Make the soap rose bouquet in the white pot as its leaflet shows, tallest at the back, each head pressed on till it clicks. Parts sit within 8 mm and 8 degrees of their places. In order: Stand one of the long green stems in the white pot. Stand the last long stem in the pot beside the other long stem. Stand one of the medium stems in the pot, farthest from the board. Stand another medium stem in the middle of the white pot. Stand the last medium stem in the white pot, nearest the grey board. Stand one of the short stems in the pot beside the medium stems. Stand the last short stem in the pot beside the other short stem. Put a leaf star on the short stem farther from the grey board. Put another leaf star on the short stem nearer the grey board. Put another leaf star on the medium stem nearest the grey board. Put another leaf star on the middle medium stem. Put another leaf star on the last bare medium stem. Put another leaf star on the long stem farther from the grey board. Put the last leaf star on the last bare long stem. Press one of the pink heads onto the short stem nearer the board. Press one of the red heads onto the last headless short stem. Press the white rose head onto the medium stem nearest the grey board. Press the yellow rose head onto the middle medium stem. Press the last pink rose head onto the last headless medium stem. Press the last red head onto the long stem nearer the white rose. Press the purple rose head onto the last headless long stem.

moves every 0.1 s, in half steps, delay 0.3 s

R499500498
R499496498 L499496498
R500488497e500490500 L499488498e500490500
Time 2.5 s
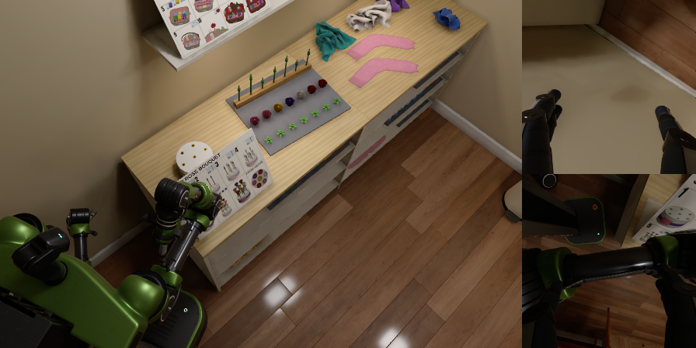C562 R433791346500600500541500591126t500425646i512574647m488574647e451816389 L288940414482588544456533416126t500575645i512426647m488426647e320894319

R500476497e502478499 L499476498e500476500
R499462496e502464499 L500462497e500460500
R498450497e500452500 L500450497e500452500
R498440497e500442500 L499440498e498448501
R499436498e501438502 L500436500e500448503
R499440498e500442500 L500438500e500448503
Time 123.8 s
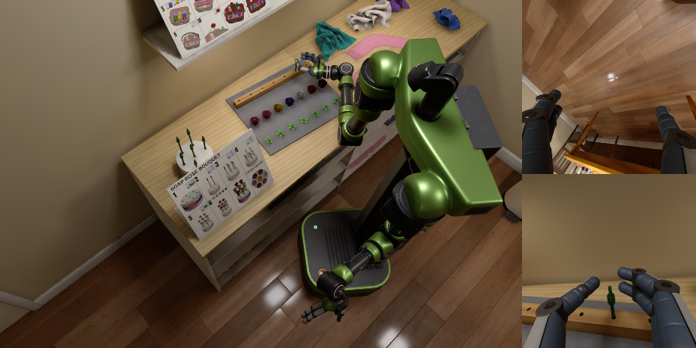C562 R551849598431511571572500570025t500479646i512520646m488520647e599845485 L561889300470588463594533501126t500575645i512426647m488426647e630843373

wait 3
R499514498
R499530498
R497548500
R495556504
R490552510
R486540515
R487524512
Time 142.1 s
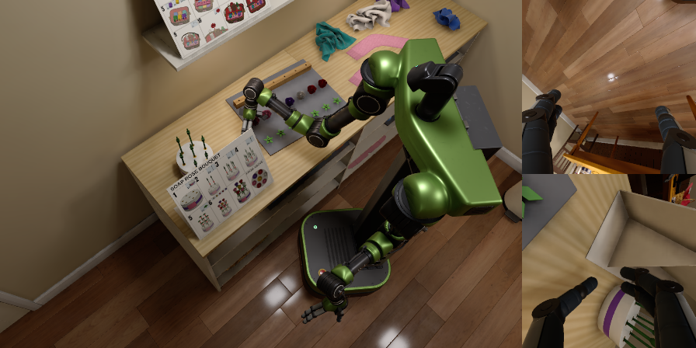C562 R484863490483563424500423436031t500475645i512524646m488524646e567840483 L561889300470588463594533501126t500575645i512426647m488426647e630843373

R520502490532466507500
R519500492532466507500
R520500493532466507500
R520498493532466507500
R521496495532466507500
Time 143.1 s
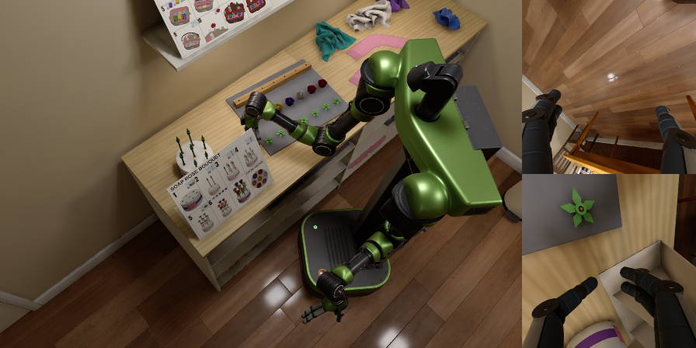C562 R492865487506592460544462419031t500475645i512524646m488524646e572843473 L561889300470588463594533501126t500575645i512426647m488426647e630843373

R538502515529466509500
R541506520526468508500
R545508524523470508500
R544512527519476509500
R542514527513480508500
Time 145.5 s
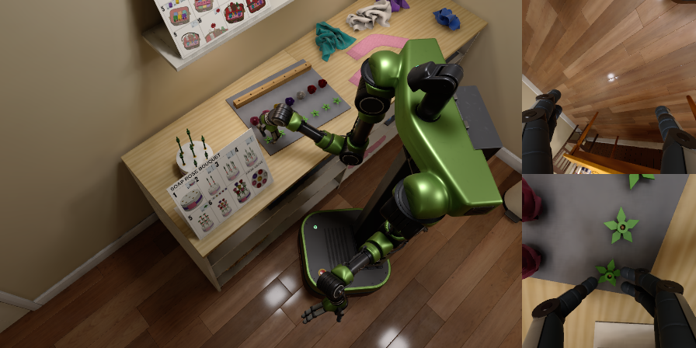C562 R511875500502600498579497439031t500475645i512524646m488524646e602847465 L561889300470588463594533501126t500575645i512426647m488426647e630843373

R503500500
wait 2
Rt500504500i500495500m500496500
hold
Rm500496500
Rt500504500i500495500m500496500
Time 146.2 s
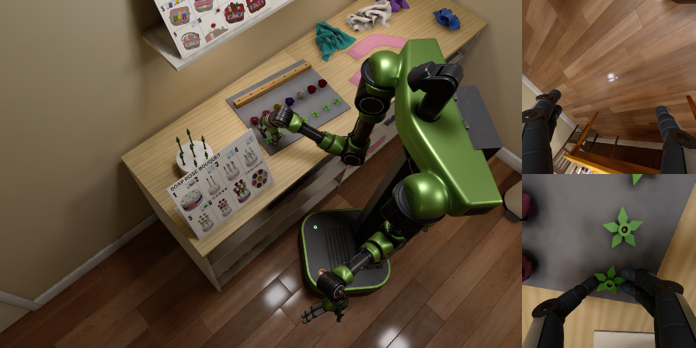C562 R512878500502600498579497439031t500475645i512524646m488524646e603847464 L561889300470588463594533501126t500575645i512426647m488426647e630843373

Rt500504500i500495500m500496500
Rt500499500i500495500m500496500
Ri500494500m500495500
Rm500495500
Ri500493499m500495500
Ri500498499m500494500
Ri500499499m500493499
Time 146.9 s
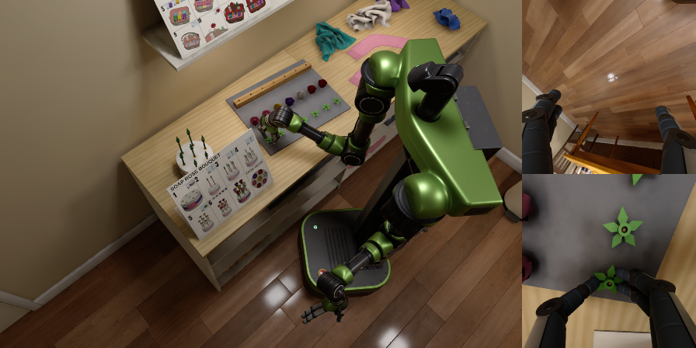C562 R512878500502600498579497439022t500478646i512517647m488518647e602847465 L561889300470588463594533501126t500575645i512426647m488426647e630843373

Rm500493499
Rt500505499i500493498m500494498
Rt500514495i500486495m500488495
Rt500522491i500481492m500481491
Rt500522490i500480491m500480490
Rt500517493i500483493m500482492
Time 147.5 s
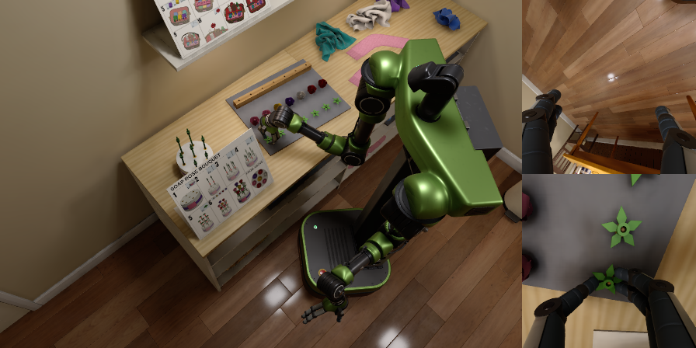C562 R512878500502600498579497439021t500477645i512516647m488515648e603847464 L561889300470588463594533501126t500575645i512426647m488426647e630843373

Rt500511495i500488495m500489495
Rt500513495i500487495m500488495
Rt500513494m500487494
R500502500t500514494i500486494m500486494
R500494500
R500482500
R498472501t500512495i500488495m500488495
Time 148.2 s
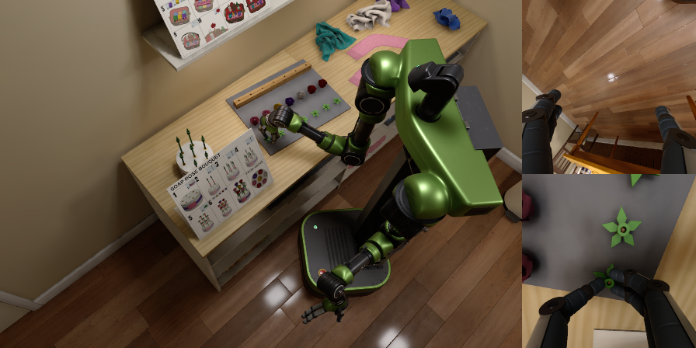C562 R512877500502600498579497439005t500486642i512509645m488508645e602847465 L561889300470588463594533501126t500575645i512426647m488426647e630843373

R498466501t500508497i500491496m500491496
R492464499t500510496i500490496m500490496
R482464496t500508497i500492496m500492496
R460456492499498498500
R436448487
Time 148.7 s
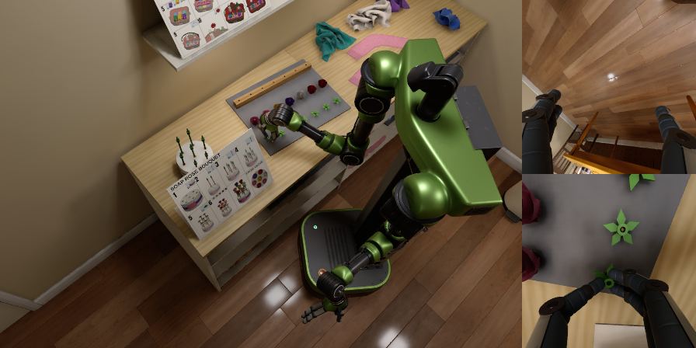C562 R511874500502600498579497439005t500486642i512508645m488508645e601847465 L561889300470588463594533501126t500575645i512426647m488426647e630843373

R414438480
R401432475499498498500
R395430470
R394430466497496500500
R396432459
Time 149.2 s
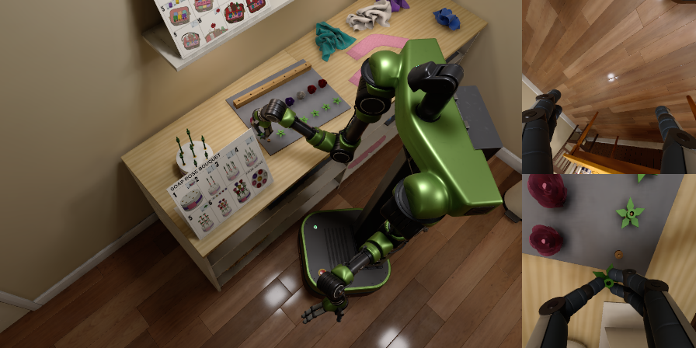C562 R501864498503600498579496439005t500486643i512508645m488508645e588847469 L561889300470588463594533501126t500575645i512426647m488426647e630843373

R396432452
R399438442500498500500
R400442434500498500500
R404450426500496500500
R407456419
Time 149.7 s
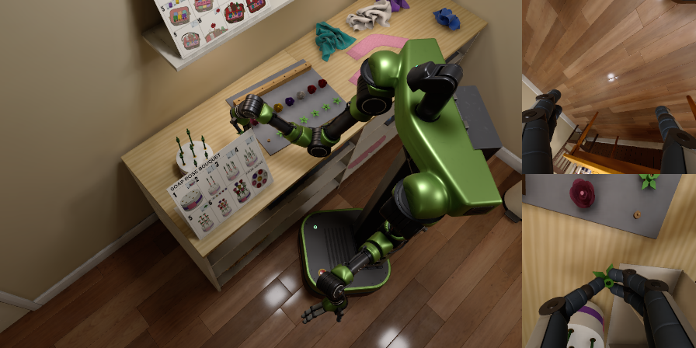C562 R479850491504600497581495441005t500486643i512508645m488508645e563840471 L561889300470588463594533501126t500575645i512426647m488426647e630843373

R408466414
R410474410498498501500
R410484407497498500500
R414492404t500511496i500490496m500490496
R418498407498498501500t500513494i500489495m500488495
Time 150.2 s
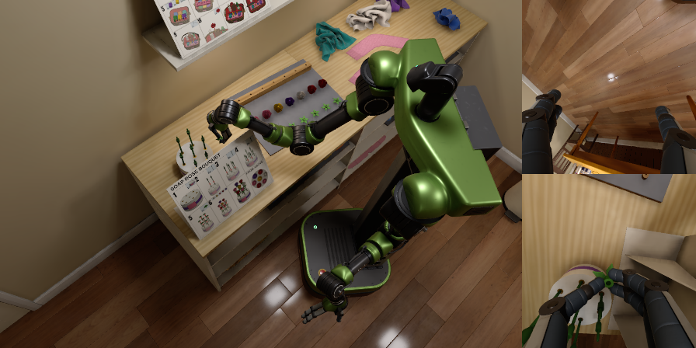C562 R457840475505600497582494442005t500486643i512508645m488508645e542829466 L561889300470588463594533501126t500575645i512426647m488426647e630843373

R424502412498496501500t500515493i500487494m500487494
R441504429
R457504447
R474504467
R486502481t500513494i500489495m500489495
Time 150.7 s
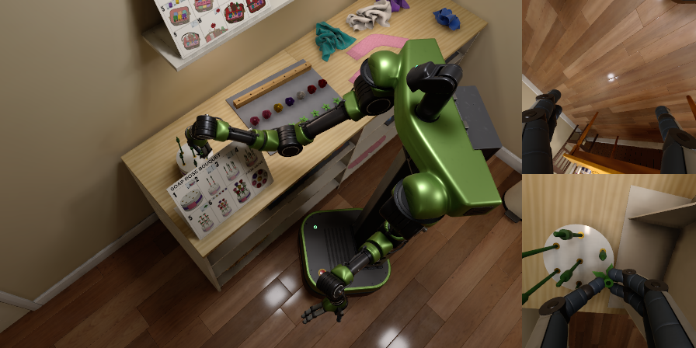C562 R439838455506600496582493444005t500486643i512508645m488508645e529816457 L561889300470588463594533501126t500575645i512426647m488426647e630843373

Rt500509496i500492496m500492496
hold
hold
Ri500492497
hold
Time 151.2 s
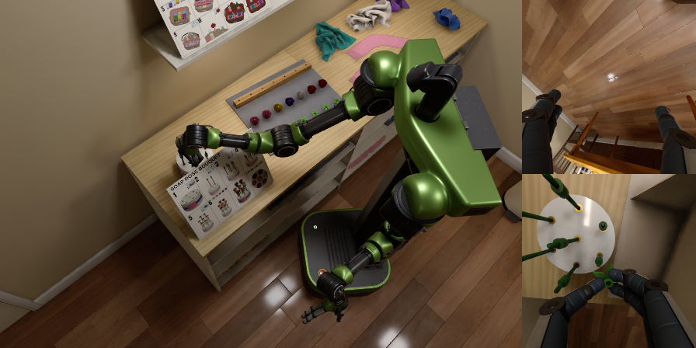C562 R432839447506600496583493445005t500486643i512508645m488508645e525810453 L561889300470588463594533501126t500575645i512426647m488426647e630843373

hold
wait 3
R502500503
R500500507
R501502512
R502502513
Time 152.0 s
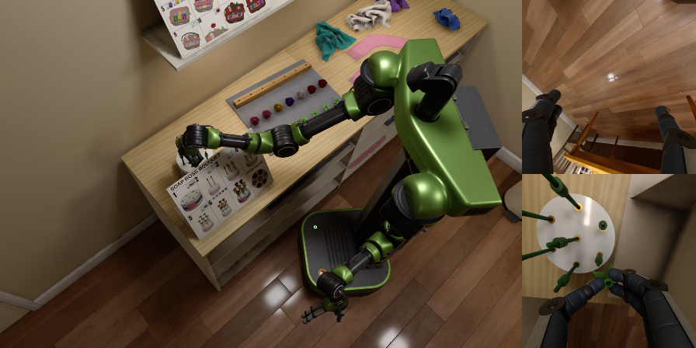C562 R432839447505600496583493445005t500486643i512508645m488508645e525810453 L561889300470588463594533501126t500575645i512426647m488426647e630843373

R502502513501498502500
R502502513
R502502513
R502502513501500502500
R502502513
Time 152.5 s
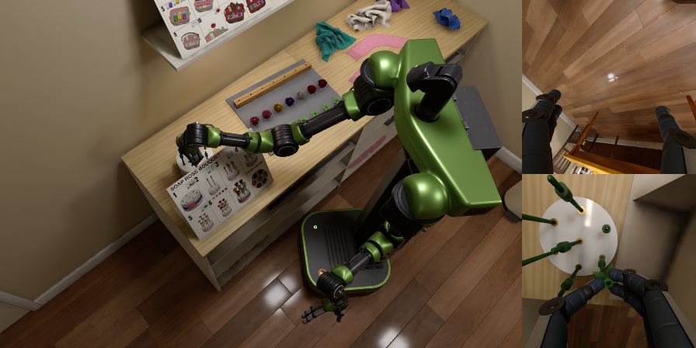C562 R432840449505600496583494445005t500486643i512508645m488508645e525811454 L561889300470588463594533501126t500575645i512426647m488426647e630843373

R502502513
R503504510501500502500
R503508508
R502510503
R501512502
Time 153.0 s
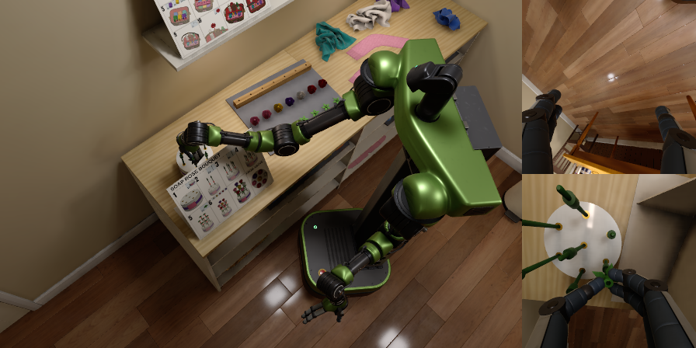C562 R432841452504600497583495445005t500486643i512508645m488508645e526812456 L561889300470588463594533501126t500575645i512426647m488426647e630843373

R501512502
R503512500
R503512500
R503512500
R503512500
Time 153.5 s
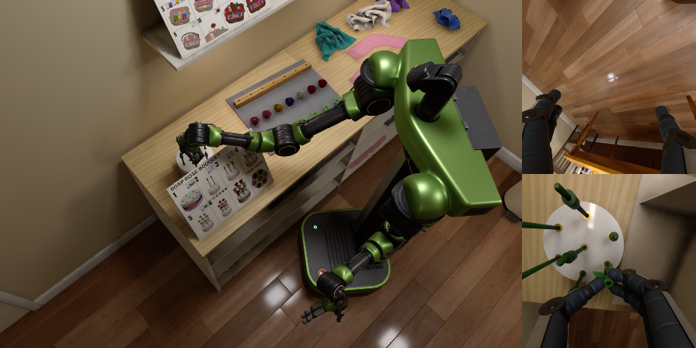C562 R432844453504600497584495445005t500486643i512508645m488508645e526813456 L561889300470588463594533501126t500575645i512426647m488426647e630843373

R503512500
R503512500
R503510500
R503508500
hold
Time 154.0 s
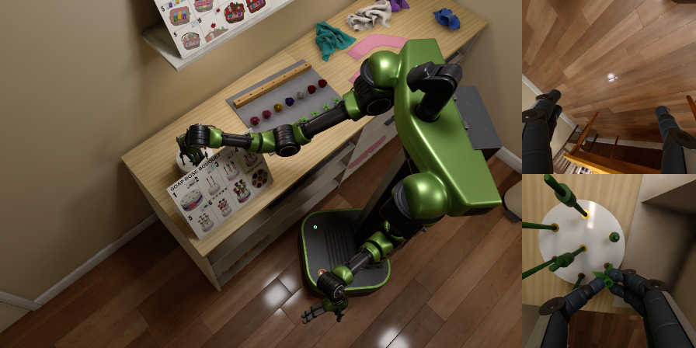C562 R432847453504600497584495445005t500486643i512508645m488508645e527814456 L561889300470588463594533501126t500575645i512426647m488426647e630843373

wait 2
Rt500509497
Rt500504498i500498498m500498498
Rt500496501i500508500m500508500
Rt500490503i500515502m500515502
Rt500488503i500516502m500516502
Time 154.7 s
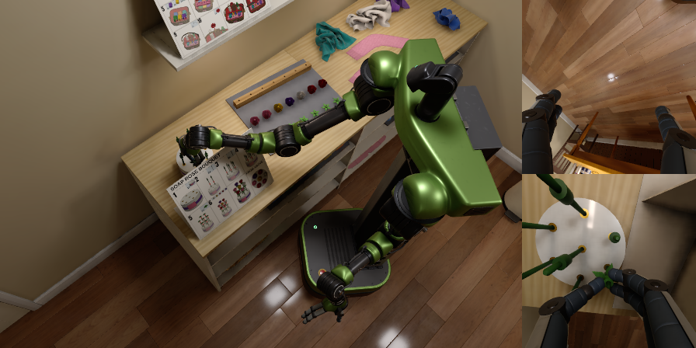C562 R432848453504600497584495445005t500486643i512508645m488508645e527814456 L561889300470588463594533501126t500575645i512426647m488426647e630843373

Rt500489503i500514502m500514502
Rt500494501i500506501m500506501
Rt500499500i500501500m500501500
hold
Rt500502500
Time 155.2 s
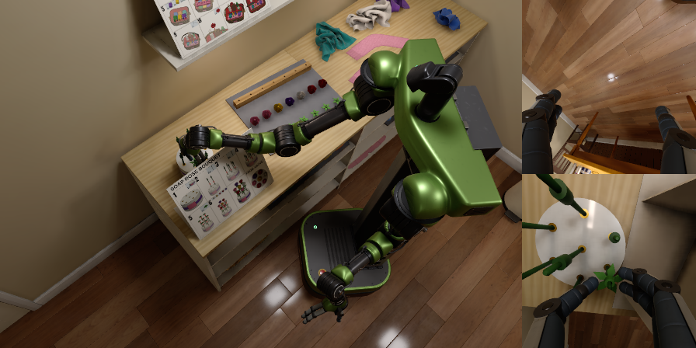C562 R432848453504600497584495445030t500475646i512523647m488523647e528814456 L561889300470588463594533501126t500575645i512426647m488426647e630843373

Rt500501500
hold
R503496500
R503478500
R504460502500502500500
R518440512500508500500
R537436527500516500500
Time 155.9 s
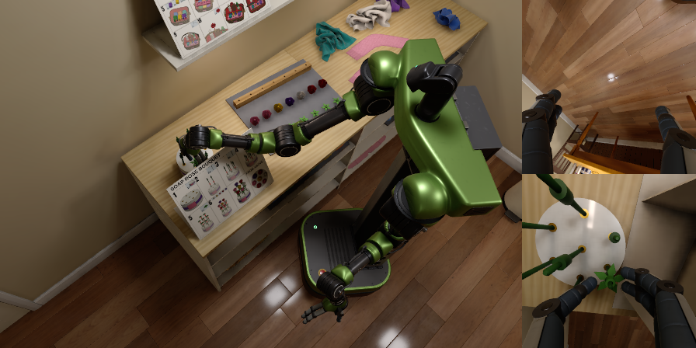C562 R432848453504600497584495445032t500475646i512524647m488524647e528814456 L561889300470588463594533501126t500575645i512426647m488426647e630843373

R565446552500524500500
R586466571502528499500
R599488586502532499500
R603506591502532499500
R601520592502534499500
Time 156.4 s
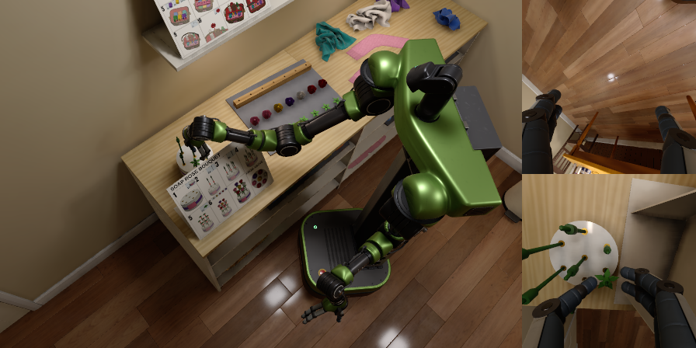C562 R441836460503600497576496436032t500475646i512524647m488524647e530817458 L561889300470588463594533501126t500575645i512426647m488426647e630843373

R601528592500532497500
R600534591500532497500
R600538591502532499500
R602542587502534499500
R603544581502534499500
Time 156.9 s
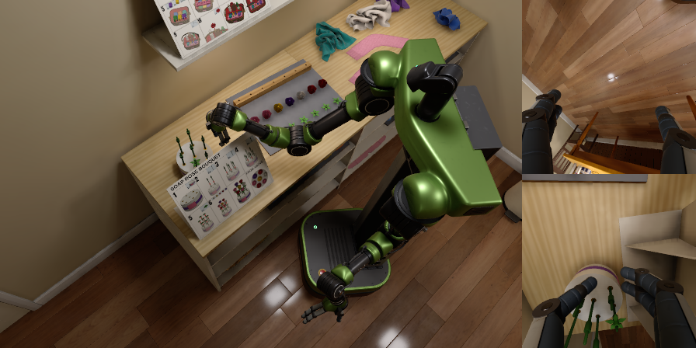C562 R462840479502600497559496419032t500475646i512524647m488524647e544830466 L561889300470588463594533501126t500575645i512426647m488426647e630843373

R607544576502534499500
R609548569502532499500
R612550562502532499500
R614552556502532499500
R615554550502532499500
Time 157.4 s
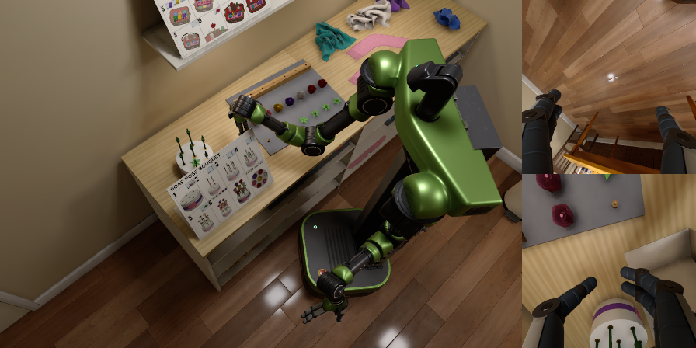C562 R481848495501600497540496408032t500475646i512524647m488524647e558838471 L561889300470588463594533501126t500575645i512426647m488426647e630843373

R615556543500532500500
R613556537500532500500
R605554530502532499500
R588544523502528499500
R566534516502524499500
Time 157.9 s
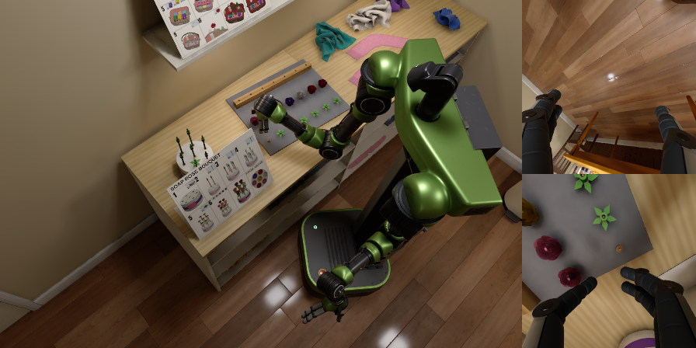C562 R508861507500600497515497401032t500475646i512524647m488524647e583846470 L561889300470588463594533501126t500575645i512426647m488426647e630843373

R541520510502518499500
R524512505502514499500
R512504503500510500500
hold
hold
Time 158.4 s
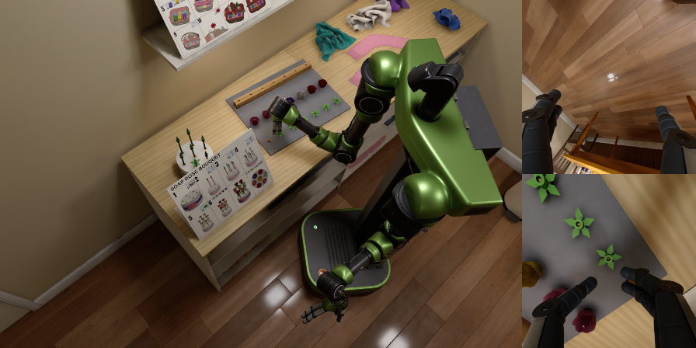C562 R521868510500600497498497400032t500475646i512524647m488524647e594847467 L561889300470588463594533501126t500575645i512426647m488426647e630843373

hold
R502500499
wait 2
R510508497
R519518496
R526530496
R526536496
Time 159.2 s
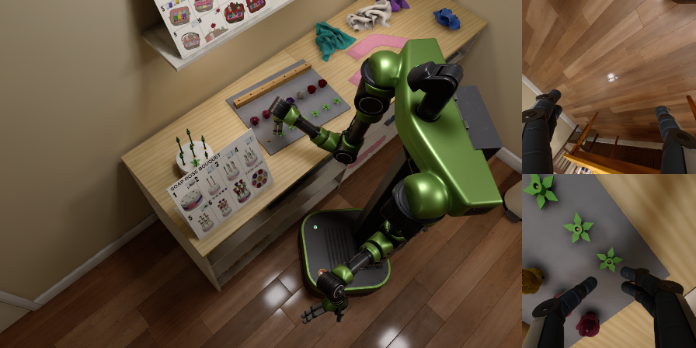C562 R522869511500600497495497400032t500475646i512524647m488524647e595847467 L561889300470588463594533501126t500575645i512426647m488426647e630843373

R520538498
R512536499
R504526499
hold
hold
